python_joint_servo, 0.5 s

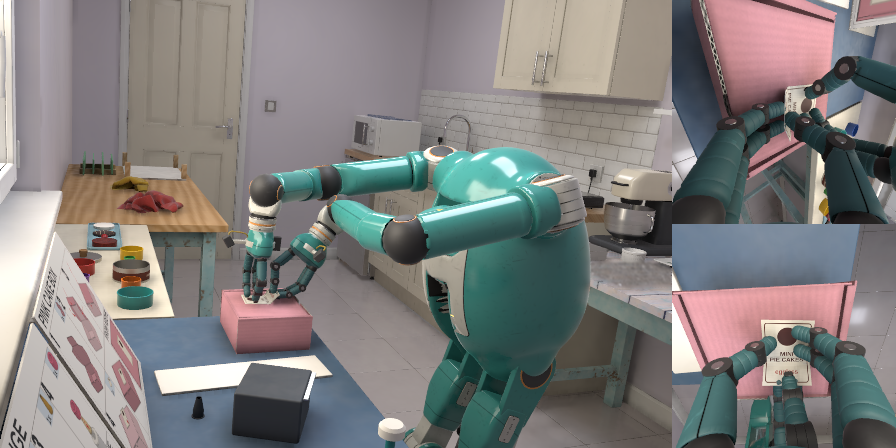R joints 84 28 -61 65 74 -92 141, 564 -57 93, 5 1 -100, 1 -100 -1, 17, tips 0 -17 145, 12 16 146, -12 18 146. L joints 84 17 -73 93 -142 95 85, 509 -60 98, 61 8 -79, 79 -10 60, 0, tips 0 9 145, 12 -6 147, -12 -5 146. Torso joints 480. Base. Camera 894 1283 560, -35 -91 -21, -94 34 9
right.servo_j([1.471, 0.484, -1.061, 1.140, 1.293, -1.601, 2.464])
right.gripper.move(0.017)
right.move_thumb(0.000, -0.017, 0.145)
right.move_index(0.012, 0.016, 0.146)
right.move_middle(-0.012, 0.018, 0.146)
left.servo_j([1.462, 0.305, -1.269, 1.625, -2.483, 1.663, 1.481])
left.gripper.move(0.000)
left.move_thumb(0.000, 0.009, 0.145)
left.move_index(0.012, -0.006, 0.147)
left.move_middle(-0.012, -0.005, 0.146)
torso.move(0.480)
base.move(0.000, 0.000, 0.000)

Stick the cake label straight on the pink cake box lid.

right.servo_j([1.463, 0.483, -1.067, 1.140, 1.286, -1.591, 2.466])
right.gripper.move(0.015)
right.move_thumb(0.000, -0.015, 0.145)
right.move_middle(-0.012, 0.017, 0.147)
left.servo_j([1.470, 0.307, -1.264, 1.624, -2.480, 1.665, 1.477])
left.move_thumb(0.000, 0.006, 0.144)
left.move_index(0.012, -0.004, 0.146)
left.move_middle(-0.012, -0.003, 0.146)
torso.move(0.479)
